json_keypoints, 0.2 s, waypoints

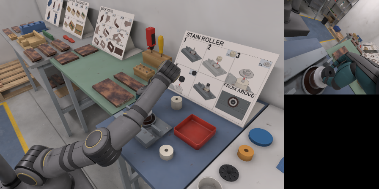R 489 -41 92, 0 0 -100, -25 97 0, 14, tips 13 23 104, 12 61 105, 5 37 53. Base. Camera 119 -555 630, 46 65 -60, 77 -63 -9
{"arm": {"points": [488.4, -40.8, 211.9, 493.2, -57.3, 91.9, 484.7, -24.2, 91.9], "thumb": [13.0, 22.5, 103.7], "index": [12.4, 61.3, 104.5], "middle": [5.1, 37.4, 52.6]}, "base": [0.0, 0.0, 0.000]}

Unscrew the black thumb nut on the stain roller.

{"arm": {"points": [488.4, -39.4, 213.0, 491.2, -48.8, 93.0, 486.2, -28.9, 93.1], "thumb": [14.0, 35.0, 99.2], "index": [14.9, 46.3, 99.5], "middle": [5.1, 37.4, 52.5]}, "base": [-0.3, 0.0, 0.000]}
